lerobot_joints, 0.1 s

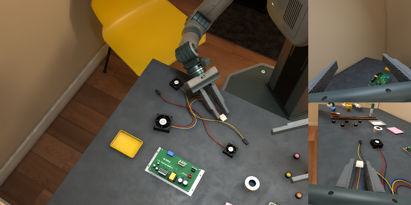R joints 35 6 -46 105 -106 73 -37, 460 210 18, -18 86 -47, 98 21 0, 30. L joints -33 51 68 139 -103 45 10, 457 516 306, 99 -16 -7, -15 -99 4, 128. Torso joints 623. Camera 883 756 1248, -15 -48 -86, -93 36 -4
{"right_j1.pos": 35.4, "right_j2.pos": 6.0, "right_j3.pos": -46.5, "right_j4.pos": 105.2, "right_j5.pos": -106.4, "right_j6.pos": 72.9, "right_j7.pos": -37.2, "right_grip.pos": 24, "left_j1.pos": -33.3, "left_j2.pos": 51.2, "left_j3.pos": 68.0, "left_j4.pos": 138.9, "left_j5.pos": -102.9, "left_j6.pos": 45.4, "left_j7.pos": 9.5, "left_grip.pos": 100, "t1.pos": 623.0}

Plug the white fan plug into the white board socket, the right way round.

{"right_j1.pos": 35.2, "right_j2.pos": 6.0, "right_j3.pos": -46.3, "right_j4.pos": 105.0, "right_j5.pos": -106.0, "right_j6.pos": 72.7, "right_j7.pos": -37.5, "right_grip.pos": 0, "left_j1.pos": -33.3, "left_j2.pos": 51.2, "left_j3.pos": 68.0, "left_j4.pos": 138.9, "left_j5.pos": -102.9, "left_j6.pos": 45.4, "left_j7.pos": 9.5, "left_grip.pos": 100, "t1.pos": 623.0}
